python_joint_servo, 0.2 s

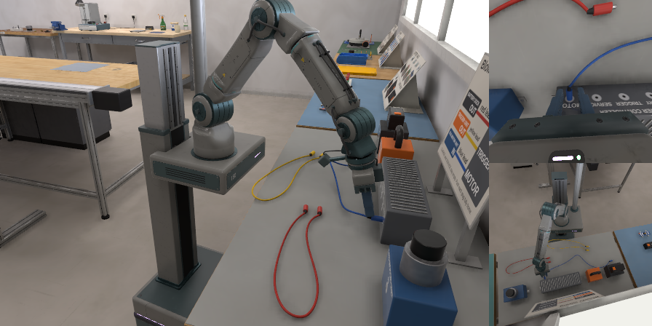R joints 19 35 -3 99 17 33 -45, 615 -178 75, 28 4 -96, -18 98 -1, 28. Torso joints 505. Base. Camera 660 -1007 566, -39 81 -43, 90 43 0
arm.servo_j([0.327, 0.612, -0.049, 1.725, 0.305, 0.577, -0.785])
arm.gripper.move(0.028)
torso.move(0.505)
base.move(0.000, 0.000, 0.000)

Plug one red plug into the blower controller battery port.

arm.servo_j([0.407, 0.586, 0.031, 1.757, 0.292, 0.598, -0.962])
